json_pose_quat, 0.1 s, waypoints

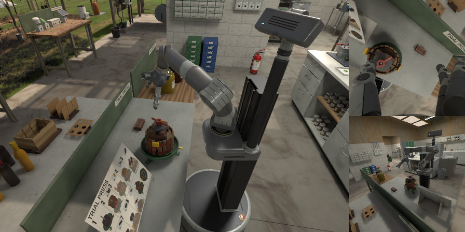R 477 -133 1176, 34 -11 -94, 31 -92 22, 152, tips 0 -93 176, 30 123 159, 0 91 178, -30 124 157. Base. Camera 370 878 1790, -2 -79 -61, -100 2 1
{"arm": {"position": [0.477, -0.133, 1.176], "rotation": [0.085, 0.968, 0.175, 0.159], "gripper": 0.152, "thumb": [0.000, -0.093, 0.176], "index": [0.030, 0.123, 0.159], "middle": [0.000, 0.091, 0.178], "ring": [-0.030, 0.124, 0.157]}, "base": [0.000, 0.000, 0.000]}

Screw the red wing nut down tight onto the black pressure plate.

{"done": true}
